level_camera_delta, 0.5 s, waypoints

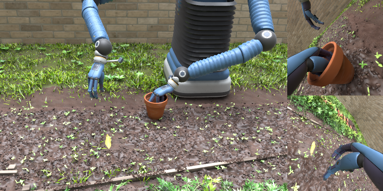R -215 632 1241, 0 100 0, -35 0 -94, 60, tips 15 4 143, 24 79 143, 6 79 142, -9 32 71. L 91 766 1328, -16 98 -7, 90 18 41, 22, tips 15 -26 145, 24 -59 142, 7 -67 142, -9 -36 57. Camera 896, 1 46 89, 100 -2 0

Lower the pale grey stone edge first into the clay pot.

R500500500500500500501t500500500i500500500m500499500r500500500 L499502499500500500485t501486499i499508497m499507498r500500500
